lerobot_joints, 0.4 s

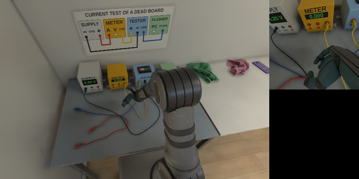R joints -12 23 -13 124 77 36 -27, 446 136 83, -21 78 -59, 84 -17 -52, 12, tips 14 22 90, 14 57 91, 6 36 62. Torso joints 530. Base. Camera 16 145 700, 65 -12 -75, -18 -98 0
{"j1.pos": -11.8, "j2.pos": 22.5, "j3.pos": -12.5, "j4.pos": 124.2, "j5.pos": 77.2, "j6.pos": 36.4, "j7.pos": -26.8, "grip.pos": 15, "thumb_x.pos": 14.2, "thumb_y.pos": 21.6, "thumb_z.pos": 90.4, "index_x.pos": 14.4, "index_y.pos": 56.8, "index_z.pos": 91.2, "middle_x.pos": 5.5, "middle_y.pos": 36.2, "middle_z.pos": 61.9, "t1.pos": 530.4, "forward.pos": 0.0, "left.pos": 0.0, "turn_left.pos": 0.0}

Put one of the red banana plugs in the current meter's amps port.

{"j1.pos": -16.3, "j2.pos": 29.3, "j3.pos": -3.4, "j4.pos": 126.6, "j5.pos": 105.5, "j6.pos": 41.0, "j7.pos": -76.4, "grip.pos": 15, "thumb_x.pos": 14.2, "thumb_y.pos": 21.1, "thumb_z.pos": 90.6, "index_x.pos": 14.5, "index_y.pos": 56.7, "index_z.pos": 91.2, "middle_x.pos": 5.6, "middle_y.pos": 36.2, "middle_z.pos": 62.0, "t1.pos": 530.8, "forward.pos": 0.0, "left.pos": 0.0, "turn_left.pos": 0.0}
